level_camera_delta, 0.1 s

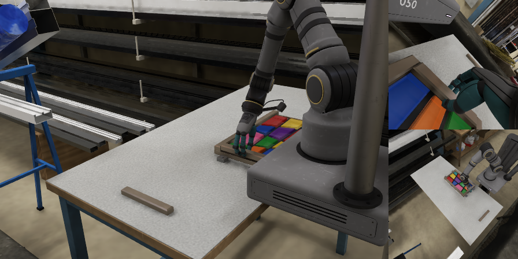R 132 533 1069, 0 100 -3, -64 -2 -76, 21, tips 12 22 104, 18 55 106, 3 56 105. Base. Camera 575, -2 39 92, 100 4 0

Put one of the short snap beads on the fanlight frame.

R500492501500500500504t500498500i500502500m500503500 B500500500
